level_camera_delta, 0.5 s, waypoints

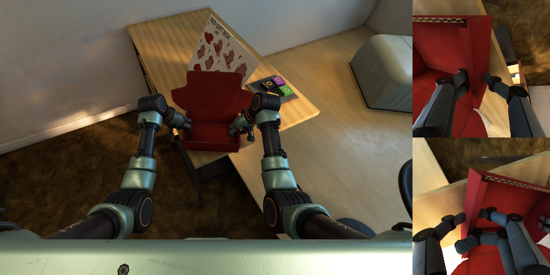R 116 663 452, -31 94 16, -93 -27 -24, 3, tips 0 -34 139, 12 -6 132, -12 -22 93. L -91 663 482, 34 90 29, -94 32 11, 5, tips 0 11 145, 12 -10 147, -12 -12 146. Base. Head 0 57. Camera 1533, 0 84 54, 100 0 0

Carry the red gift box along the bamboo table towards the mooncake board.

R502499500496499504497t500509499i500489492m500503508 L500504504499500500514t500510500i500489500m500489500 B500500499 E500500
